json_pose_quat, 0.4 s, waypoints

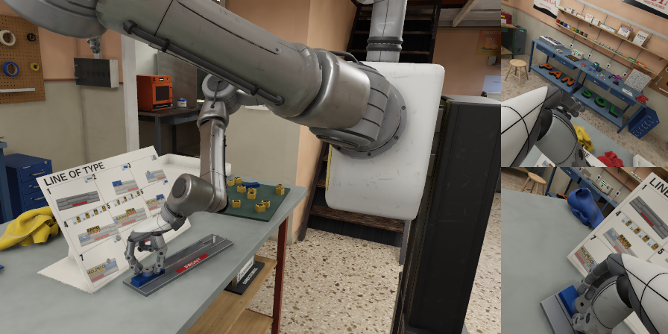R 542 114 43, 0 0 -100, 98 20 0, 30, tips 15 27 134, 25 74 136, 7 74 135, -11 43 71. L 583 101 588, 43 -70 -57, -80 -59 11, 104, tips 9 10 133, 25 -112 135, 6 -113 135, -11 -113 131. Base. Camera 59 791 542, 30 -91 -27, -94 -33 4
{"right": {"position": [0.542, 0.114, 0.043], "rotation": [0.001, 0.631, 0.776, 0.000], "gripper": 0.030, "thumb": [0.015, 0.027, 0.134], "index": [0.025, 0.074, 0.136], "middle": [0.007, 0.074, 0.135], "ring": [-0.011, 0.043, 0.071]}, "left": {"position": [0.583, 0.101, 0.588], "rotation": [0.253, 0.801, -0.377, 0.391], "gripper": 0.104, "thumb": [0.009, 0.010, 0.133], "index": [0.025, -0.112, 0.135], "middle": [0.006, -0.113, 0.135], "ring": [-0.011, -0.113, 0.131]}, "base": [0.000, 0.000, 0.000]}

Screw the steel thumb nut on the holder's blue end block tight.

{"right": {"position": [0.542, 0.113, 0.042], "rotation": [-0.002, 0.504, 0.864, 0.002], "thumb": [0.015, 0.027, 0.135], "ring": [-0.011, 0.044, 0.072]}, "left": {"position": [0.583, 0.102, 0.587]}}
